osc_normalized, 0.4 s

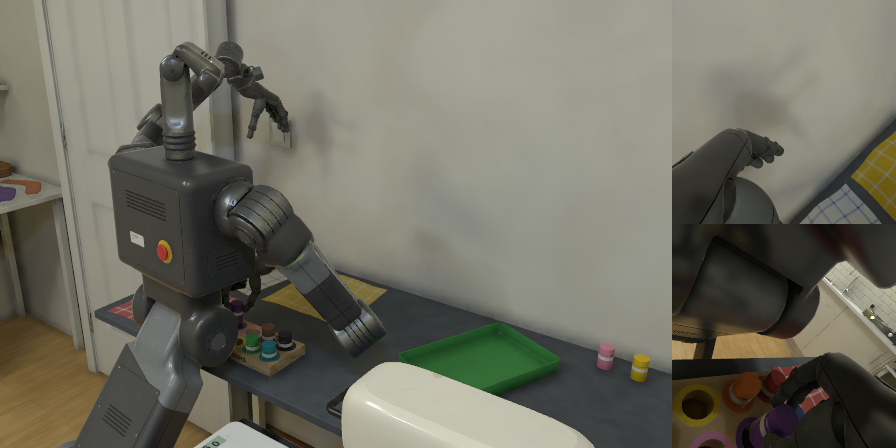R 144 32 82, -18 16 -97, -73 64 24, 25, tips 16 25 124, 23 63 125, 6 66 125, -10 43 56, -22 42 51. L 419 203 444, 0 0 -100, -99 10 0, 96, tips 15 12 123, 21 -106 124, 4 -106 125, -13 -107 122, -28 -104 102. Base. Camera -760 -1121 831, 69 63 -35, 67 -74 0

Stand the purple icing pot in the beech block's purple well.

[-0.019, 0.000, -0.035, -0.048, -0.069, 0.001, 0.80, 0.000, 0.000, 0.000, 0.000, 0.000, 0.000, 0.000, 0.000, 0.000, 0.000, 0.000, 0.000, 0.000, 0.000, 0.000, 0.000, 0.000, 0.000, 0.000, 0.000, 0.000, -1.00, 0.000, 0.000, 0.000, 0.000, 0.000, 0.000, 0.000, 0.000, 0.000, 0.000, 0.000, 0.000, 0.000, 0.000, 0.000, 0.000, 0.000, 0.000]
